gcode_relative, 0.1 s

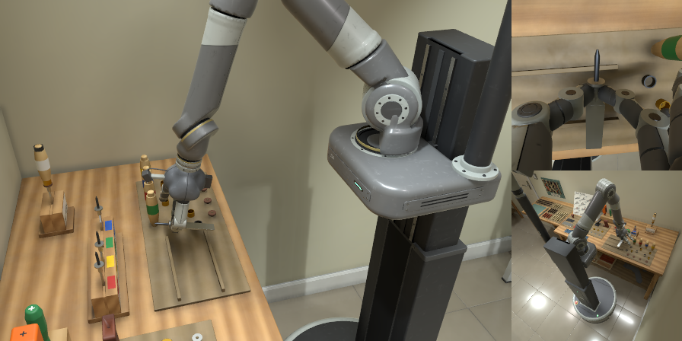R 520 -168 947, 22 -8 -97, -14 -99 5, 2, tips 0 -15 175, 30 102 174, 0 10 178, -30 96 175. Base. Camera 631 819 1721, -26 -80 -54, -95 31 1

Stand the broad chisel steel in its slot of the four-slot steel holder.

G91 G1 X-1.4 Y1.2 Z1.1 A-0.1 B-0.7 C-0.1 S0.0
